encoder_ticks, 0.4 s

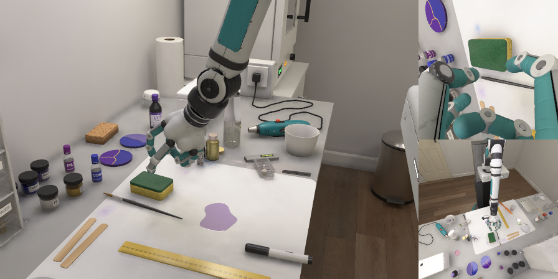R joints 14 45 115 -4 -13 -125, 635 -142 120, 53 -12 -84, -31 89 -33, 52, tips 0 -33 147, 46 -15 147, -13 -17 94, -29 39 147, -31 -10 147. Torso joints 770. Camera 265 642 576, 29 -86 -42, -94 -33 2
2211,2563,3353,2005,1898,631,52,0,-33,147,46,-15,147,-13,-17,94,-29,39,147,-31,-10,147,770

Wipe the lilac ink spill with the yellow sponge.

2261,2614,3357,1859,1763,492,52,0,-33,147,47,-15,146,-13,-17,94,-29,39,146,-31,-10,146,770
